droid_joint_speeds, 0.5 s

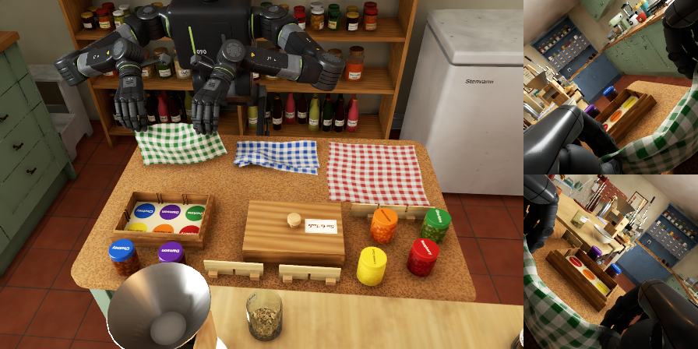R joints 84 41 -62 115 40 -73 52, 583 -105 971, 37 10 -92, 89 26 38, 0, tips 16 45 122, 22 58 125, 4 58 125, -12 54 122, -28 55 109. L joints 88 36 -67 112 39 -73 55, 586 65 970, 37 -11 -92, -88 28 -38, 0, tips 16 -44 122, 19 -59 125, 4 -57 125, -13 -52 122, -28 -54 109. Torso joints 191. Base. Camera 1470 339 1590, -75 -10 -66, -10 99 -3

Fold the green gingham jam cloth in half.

[0.17, -0.13, -0.01, -0.37, 0.23, 0.04, -0.23, 1.00, 0.000, 0.000, 0.000, 0.000, 0.000, 0.000, 0.000, 0.000, 0.000, 0.000, 0.000, 0.000, 0.000, 0.000, 0.000, 0.16, -0.11, -0.01, -0.35, 0.23, 0.04, -0.20, 1.00, 0.000, 0.000, 0.000, 0.000, 0.000, 0.000, 0.000, 0.000, 0.000, 0.000, 0.000, 0.000, 0.000, 0.000, 0.000, -0.002, 0.000, 0.000, 0.000]
